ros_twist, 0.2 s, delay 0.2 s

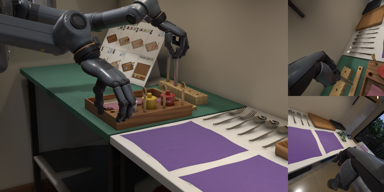R 412 -489 956, 0 -1 -100, 76 -65 1, 55, tips 16 11 124, 27 82 125, 6 83 125, -16 83 121. L 720 14 993, 9 4 -100, -97 22 -8, 0, tips 17 -37 123, 23 -47 122, 6 -61 125, -14 -43 57. Base. Camera 294 -1378 1264, 20 94 -29, 98 -21 2

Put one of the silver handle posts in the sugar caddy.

right_twist: {linear: {x: 0.000, y: 0.000, z: 0.000}, angular: {x: 0.00, y: 0.00, z: 0.00}}
right_gripper: {position: 0.056}
right_thumb: {thumb_x: 0.000, thumb_y: 0.000, thumb_z: 0.000}
right_index: {index_x: 0.000, index_y: 0.000, index_z: 0.000}
right_middle: {middle_x: 0.000, middle_y: 0.000, middle_z: 0.000}
right_ring: {ring_x: 0.000, ring_y: 0.000, ring_z: 0.000}
left_twist: {linear: {x: -0.032, y: -0.128, z: -0.003}, angular: {x: 0.00, y: 0.00, z: -0.03}}
left_gripper: {position: 0.000}
left_thumb: {thumb_x: 0.000, thumb_y: 0.000, thumb_z: 0.000}
left_index: {index_x: 0.000, index_y: 0.000, index_z: 0.000}
left_middle: {middle_x: 0.000, middle_y: 0.000, middle_z: 0.000}
left_ring: {ring_x: 0.000, ring_y: 0.000, ring_z: 0.000}
cmd_vel: {linear: {x: 0.000, y: 0.000}, angular: {z: 0.00}}
